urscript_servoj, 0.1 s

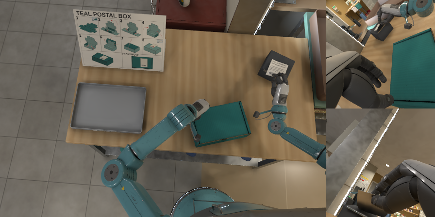R joints 45 34 -72 76 -63 -63 133, 650 -266 116, 91 -9 -41, 38 -25 89, 0, tips 16 41 123, 22 51 125, 4 54 125. L joints 61 37 -56 107 60 -72 10, 492 98 165, 1 0 -100, -66 75 0, 27, tips 15 -26 125, 21 -68 125, 4 -68 125. Torso joints 364. Base. Camera 183 267 1249, 31 -3 -95, -8 -100 0
servoj([0.7820, 0.6003, -1.2530, 1.3231, -1.1022, -1.1044, 2.3141]) # right
rq_move(255) # right
set_thumb([0.016, 0.041, 0.123]) # right
set_index([0.022, 0.051, 0.125]) # right
set_middle([0.004, 0.054, 0.125]) # right
servoj([1.0591, 0.6400, -0.9742, 1.8733, 1.0475, -1.2488, 0.1773]) # left
rq_move(184) # left
set_thumb([0.015, -0.026, 0.125]) # left
set_index([0.021, -0.068, 0.125]) # left
set_middle([0.004, -0.068, 0.125]) # left
set_torso([0.364])
set_base([0.000, 0.000, 0.0000])

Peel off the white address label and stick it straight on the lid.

servoj([0.8043, 0.6737, -1.2557, 1.5057, -1.0484, -1.1338, 2.2055]) # right
set_thumb([0.017, 0.049, 0.120]) # right
set_index([0.020, 0.041, 0.120]) # right
set_middle([0.004, 0.050, 0.123]) # right
servoj([1.0591, 0.6405, -0.9742, 1.8745, 1.0469, -1.2492, 0.1781]) # left
set_thumb([0.015, -0.026, 0.124]) # left
set_base([0.000, 0.000, 0.0002])
